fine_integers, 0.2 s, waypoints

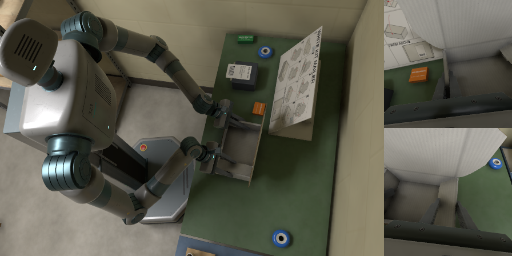R 510 -126 63, 53 -16 -83, -30 -95 -1, 51. L 596 77 29, 70 -21 -68, -31 -95 -3, 9. Camera 573 -472 1483, -15 36 -92, 98 -3 -17
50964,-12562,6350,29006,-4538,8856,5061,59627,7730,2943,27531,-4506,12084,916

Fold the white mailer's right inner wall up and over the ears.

51028,-12978,5263,27965,-4138,10844,4980,59527,7665,2614,27744,-4651,12200,0
